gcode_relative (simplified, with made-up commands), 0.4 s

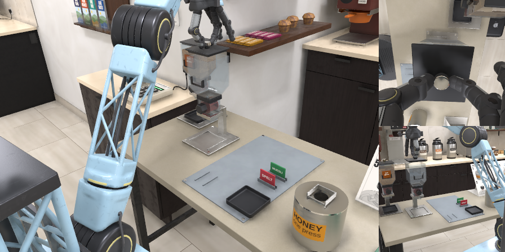R 734 176 411, 1 0 -100, 99 -17 1, 21, tips 0 -24 175, 30 95 177, 0 21 177, -30 98 175. Base. Camera -205 -549 697, 66 59 -47, 64 -77 -6

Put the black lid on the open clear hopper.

G91 G1 X0.1 Y0.5 Z-5.1 A0.0 B0.0 C0.0 S6.7
